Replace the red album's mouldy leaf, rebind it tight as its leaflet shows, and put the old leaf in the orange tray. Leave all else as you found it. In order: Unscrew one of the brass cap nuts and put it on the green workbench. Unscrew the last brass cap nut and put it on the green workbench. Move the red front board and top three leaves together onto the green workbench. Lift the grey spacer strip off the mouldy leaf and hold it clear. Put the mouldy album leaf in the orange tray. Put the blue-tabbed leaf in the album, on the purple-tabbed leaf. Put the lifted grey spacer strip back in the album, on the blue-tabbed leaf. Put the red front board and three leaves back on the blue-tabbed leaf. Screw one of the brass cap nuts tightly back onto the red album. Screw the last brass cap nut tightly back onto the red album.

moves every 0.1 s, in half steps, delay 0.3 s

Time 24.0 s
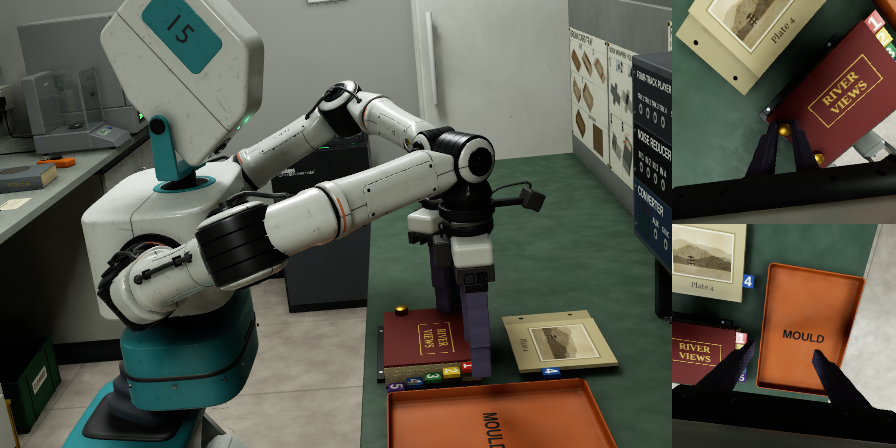C517 R532629508501600500495500400096e466571474 L531642580500600500443500418021e497565647

L500500500500382500500e482472481
L500500500500382500500
L500500500500380500500
L500500500502380500500
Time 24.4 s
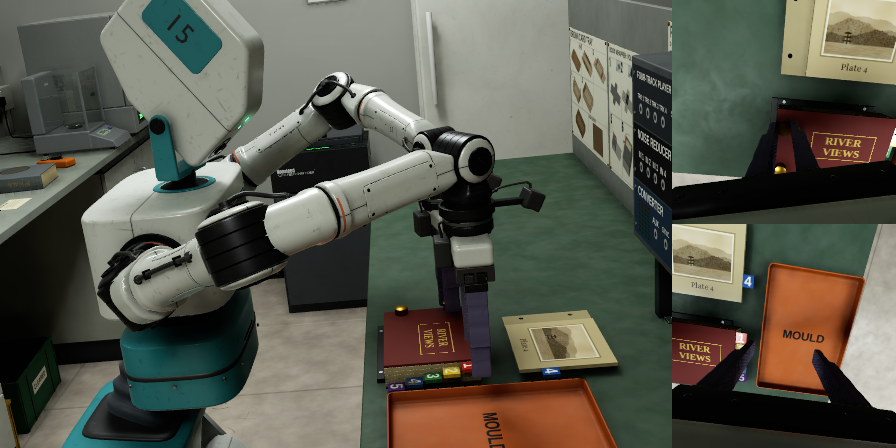C517 R532629508501600500495500400096e466571474 L531642580500600500529500404021e495561645

L500500500502382500500
L500500500500390500510
L500500500500432500500
L500500500500476500500
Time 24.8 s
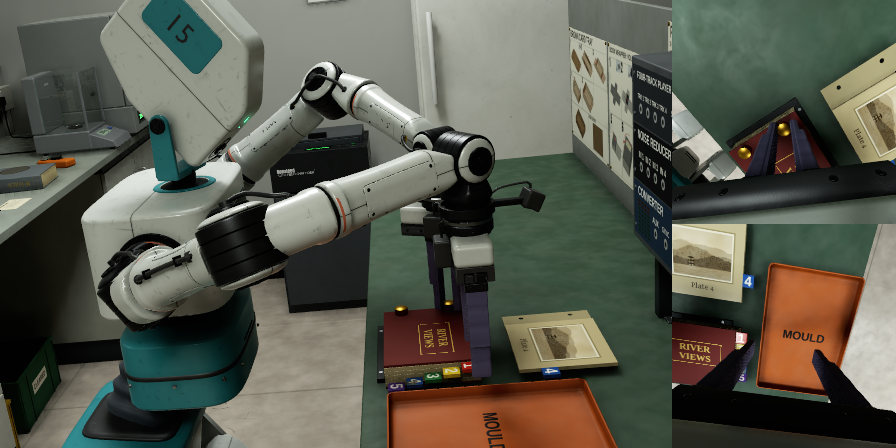C517 R532629508501600500495500400096e466571474 L531642580500600500593500463021e490555641

hold
hold
hold
L500500500502550500500
